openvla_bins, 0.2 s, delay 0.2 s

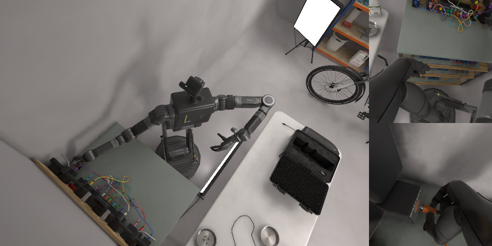R -804 332 1641, -32 81 49, -76 -53 37, 0, tips 17 37 106, 18 59 107, 7 45 63, -10 43 56, -22 42 51. L 230 136 1638, -65 -15 75, 46 -86 23, 96, tips 15 12 123, 21 -106 124, 4 -106 125, -13 -107 122, -28 -104 102. Base. Camera 1720, 13 -47 -87

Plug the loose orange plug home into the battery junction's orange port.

126 130 127 128 128 128 0 128 128 128 128 128 128 128 128 128 128 128 128 128 128 128 128 128 128 128 128 128 255 128 128 128 128 128 128 128 128 128 128 128 128 128 128 128 128 128 128
